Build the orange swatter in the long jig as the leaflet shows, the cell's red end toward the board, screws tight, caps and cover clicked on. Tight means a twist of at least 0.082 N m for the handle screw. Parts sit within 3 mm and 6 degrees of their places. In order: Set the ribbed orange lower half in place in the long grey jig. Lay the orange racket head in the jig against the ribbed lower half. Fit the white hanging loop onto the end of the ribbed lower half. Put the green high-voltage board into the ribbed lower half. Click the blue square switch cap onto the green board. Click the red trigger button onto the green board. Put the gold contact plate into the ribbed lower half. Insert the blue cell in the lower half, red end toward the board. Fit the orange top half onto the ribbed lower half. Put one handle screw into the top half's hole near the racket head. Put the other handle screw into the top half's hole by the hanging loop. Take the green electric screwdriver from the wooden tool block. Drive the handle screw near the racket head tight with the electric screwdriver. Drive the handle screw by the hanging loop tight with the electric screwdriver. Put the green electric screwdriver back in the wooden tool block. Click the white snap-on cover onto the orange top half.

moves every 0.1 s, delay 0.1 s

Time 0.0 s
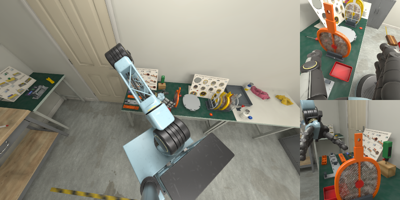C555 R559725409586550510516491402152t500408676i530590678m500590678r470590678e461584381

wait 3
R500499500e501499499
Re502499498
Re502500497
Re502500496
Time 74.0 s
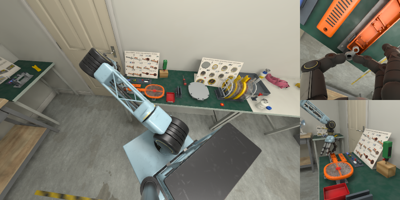C555 R425717442504600493555491417016t500477658i530595676m500517660r470609670e440578357

R500501500500499500500
hold
hold
Rt500503498m500495497
Rt500501499m500498499
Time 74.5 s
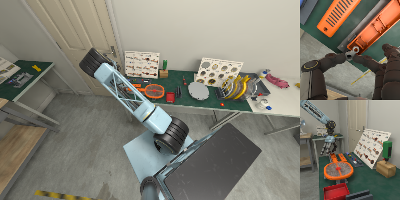C555 R425717442504600493556492418016t500478658i530595676m500517660r470609670e440578357

Rt500499500m500501500
hold
Rt500498500m500501500
Rm500502500
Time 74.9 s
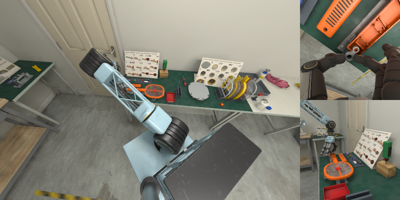C555 R425717442504600493556492418017t500477658i530595676m500518660r470609670e440578357

Rt500497500i500510495m500505500r500505496
Ri500516491m500505500r500510492
Rt500499500i500517490r500510492
Ri500515490r500509493
Ri500511492
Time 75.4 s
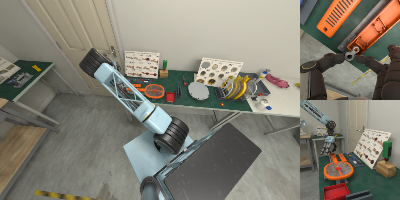C555 R425717442504600493556491418025t500474658i530609668m500522660r470612667e440578357

Ri500509493
R500498500i500507495r500505496
R500492500r500505496
R500484500i500502498r500505496
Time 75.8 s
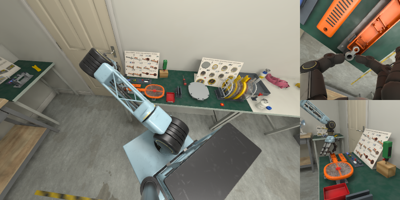C555 R425717442504600493556491418025t500474658i530623659m500523661r470616665e440578357

R500481500r500505496
R501484500i500501499r500505496
R501491500i500503497r500505495
Ri500503497
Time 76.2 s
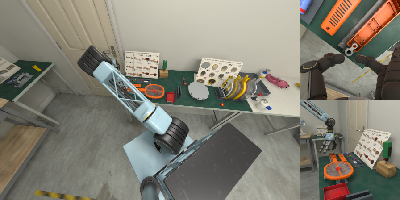C555 R425711442504600493556492418025t500474658i530621660m500523661r470621660e440574355

Ri500504496
Ri500503497r500501499
hold
hold
R502499503500490502500i500505496m500499499
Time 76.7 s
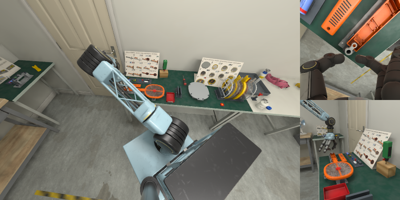C555 R425710442504600493556492418025t500474658i530620661m500523661r470625657e441573355

R505497506501478503500t500502499i500503497m500496498r500498502
R508496508502469504500t500502500i500504496m500498500r500501500
R508496507502466504500i500502498m500499500r500500501
R508495507502464504500t500503499i500498502m500497499r500496503
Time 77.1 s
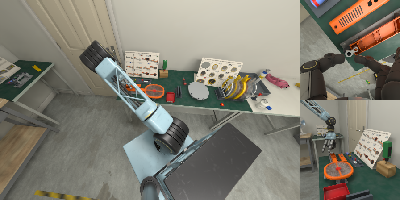C555 R427709444502600495580496440022t500476658i530623658m500521660r470625657e445570357

R508495508503464503500t500499500i500501499m500500501r500499500
R508495508503464503500t500501499i500499501m500497499r500500499
R508497508503464502500t500500501i500502498m500501501r500503498
R509497509503464502500t500501500
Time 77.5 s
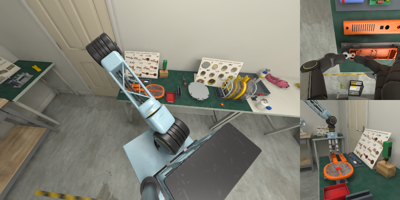C555 R431707448499600499599501488019t500477657i530623658m500519659r470623658e453564362

R509497509503464502500
R508498508503464501500
R508498508503464501500
R508499508503464500500
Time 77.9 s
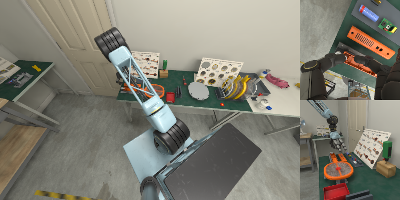C555 R434706451497600503592502540020t500477658i530625657m500520660r470625657e462560367

R509499509503464500500
R508500508503464500500
R508500508503464500500
R509501508503464499500
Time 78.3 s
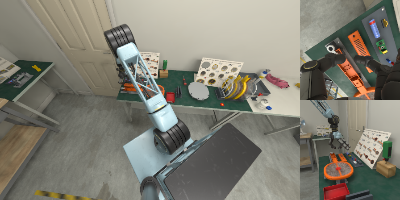C555 R437706455495600505559499581020t500477658i530625657m500520660r470625657e471558372

R509501509502464499500
R508502509502464499500
R508503509502464499500
R508503508503464499500
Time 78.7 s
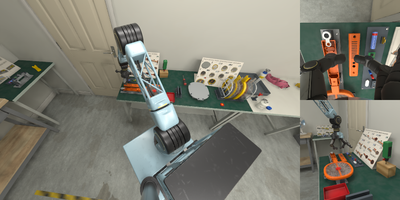C555 R440707458494600505511495599020t500477658i530625657m500520660r470625657e480559378

R508503508503464498500
R508503509502464498500
R508504509502464498500
R509505509502464498500
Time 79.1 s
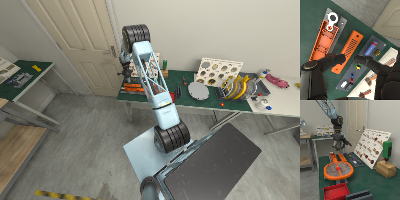C555 R444708462494600506459492591020t500477658i530625657m500520660r470625657e488560383

R508504508502464498500
R507503508501465499500
R508503509501465499500
R509503509501464498500
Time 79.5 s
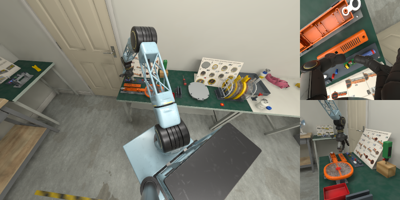C555 R447710466494600505419492558020t500477658i530625657m500520660r470625657e496564389

R508502509501463498500
R507502509501464499500
R509503509500464499500
R508502509500464499500
